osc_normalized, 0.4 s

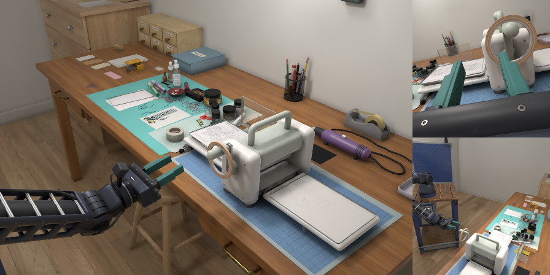R 949 185 154, 70 70 15, 71 -71 0, 45. Camera 1144 -597 705, -12 85 -51, 99 13 -2

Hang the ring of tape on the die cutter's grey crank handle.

done
